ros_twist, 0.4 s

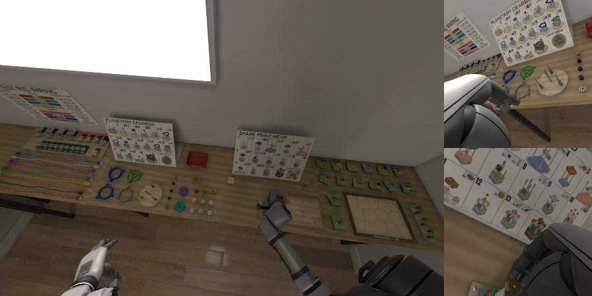R 286 -350 104, 0 1 -100, 63 -77 -1, 10, tips 14 33 124, 21 59 126, 5 58 125, -11 40 61, -27 37 55. L 369 320 271, 0 0 -100, -100 0 0, 96, tips 15 12 123, 26 -105 124, 5 -106 125, -16 -106 122, -40 -102 103. Base. Head -28 58. Camera 221 -32 961, 47 -25 -85, -47 -88 0

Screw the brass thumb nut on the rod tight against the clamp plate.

right_twist: {linear: {x: 0.002, y: -0.004, z: -0.001}, angular: {x: 0.00, y: -0.01, z: -2.23}}
right_gripper: {position: 0.000}
right_thumb: {thumb_x: 0.001, thumb_y: 0.009, thumb_z: -0.003}
right_index: {index_x: 0.000, index_y: -0.006, index_z: -0.003}
right_middle: {middle_x: 0.000, middle_y: -0.004, middle_z: -0.002}
right_ring: {ring_x: 0.000, ring_y: 0.003, ring_z: -0.007}
right_little: {little_x: 0.000, little_y: 0.003, little_z: -0.006}
left_twist: {linear: {x: 0.000, y: 0.000, z: 0.000}, angular: {x: 0.00, y: 0.00, z: 0.00}}
left_gripper: {position: 0.096}
left_thumb: {thumb_x: 0.000, thumb_y: 0.000, thumb_z: 0.000}
left_index: {index_x: 0.000, index_y: 0.000, index_z: 0.000}
left_middle: {middle_x: 0.000, middle_y: 0.000, middle_z: 0.000}
left_ring: {ring_x: 0.000, ring_y: 0.000, ring_z: 0.000}
left_little: {little_x: 0.000, little_y: 0.000, little_z: 0.000}
cmd_vel: {linear: {x: 0.000, y: 0.000}, angular: {z: 0.000}}
head: {pan: 0.00, tilt: 0.00}
